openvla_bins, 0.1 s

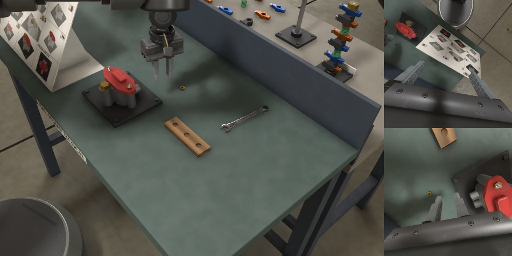R -85 -158 1149, -3 70 72, -89 30 -33, 30. L -445 -538 1005, -2 70 72, -86 -38 34, 110. Base. Camera 803, 2 -70 -72

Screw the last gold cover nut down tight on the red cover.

139 128 137 128 118 119 69 128 128 128 128 128 128 255 128 128 128
